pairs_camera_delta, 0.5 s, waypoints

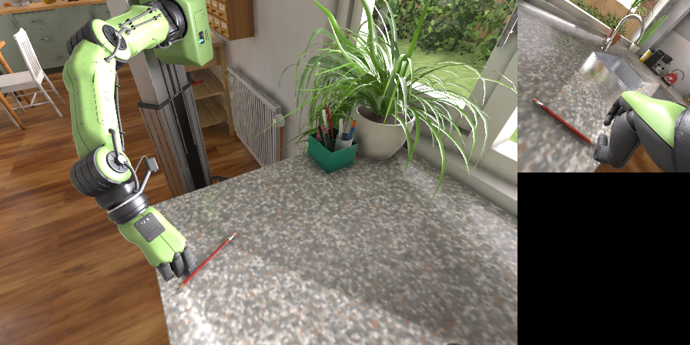R -159 180 511, 1 77 64, 80 38 -47, 9, tips 18 30 106, 18 65 108, 6 43 74, -10 40 66. Camera 533, -5 -75 -66

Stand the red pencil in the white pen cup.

position x=+2 y=+48 z=+39 rotation rx=-1.4 ry=+0.6 rz=+1.0 grip=-1 thumb thumb_x=+0 thumb_y=+0 thumb_z=+0 index index_x=+0 index_y=+0 index_z=+0 middle middle_x=+0 middle_y=+0 middle_z=+0 ring ring_x=+0 ring_y=+0 ring_z=+0
